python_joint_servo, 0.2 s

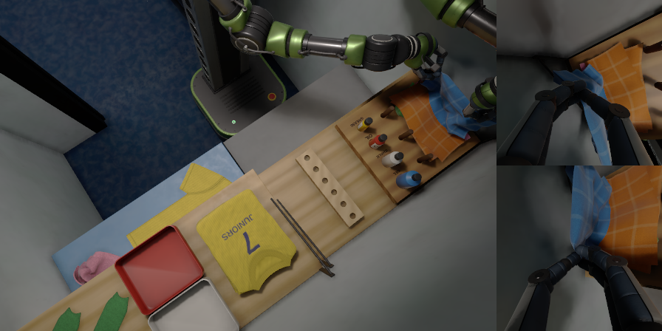R joints -37 29 78 53 -42 100, 635 290 481, 52 52 -68, 11 -83 -55, 0, tips 0 -7 146, 12 4 147, -12 4 148. L joints 7 62 39 22 -106 56, 808 293 494, 29 22 -93, -44 -83 -34, 0, tips 0 5 145, 12 1 146, -12 -5 147. Torso joints 815. Base. Camera 700 -405 1376, -16 10 -98, 57 82 0
right.servo_j([-0.651, 0.511, 1.367, 0.921, -0.740, 1.741])
right.gripper.move(0.000)
right.move_thumb(0.000, -0.007, 0.146)
right.move_index(0.012, 0.004, 0.147)
right.move_middle(-0.012, 0.004, 0.148)
left.servo_j([0.114, 1.090, 0.682, 0.376, -1.856, 0.979])
left.gripper.move(0.000)
left.move_thumb(0.000, 0.005, 0.145)
left.move_index(0.012, 0.001, 0.146)
left.move_middle(-0.012, -0.005, 0.147)
torso.move(0.815)
base.move(0.000, 0.000, 0.000)

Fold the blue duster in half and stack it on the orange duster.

right.servo_j([-0.648, 0.496, 1.384, 0.891, -0.753, 1.758])
right.move_thumb(0.000, 0.017, 0.133)
right.move_index(0.012, -0.013, 0.138)
right.move_middle(-0.012, -0.016, 0.137)
left.servo_j([0.111, 1.061, 0.718, 0.395, -1.857, 0.978])
left.move_thumb(0.000, -0.016, 0.133)
left.move_index(0.012, 0.015, 0.138)
left.move_middle(-0.012, 0.012, 0.138)
